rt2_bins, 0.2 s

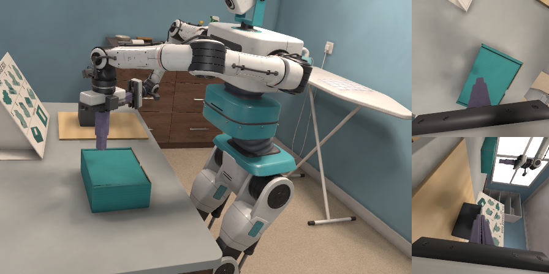R 351 -482 89, 83 53 -14, 12 8 99, 0. L 536 41 140, 0 0 -100, -88 -47 0, 0. Base. Camera 816 1096 625, -48 -80 -37, -88 46 14

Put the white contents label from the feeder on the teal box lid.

0 128 128 135 128 128 128 253 128 128 128 128 128 128 255 128 128 128
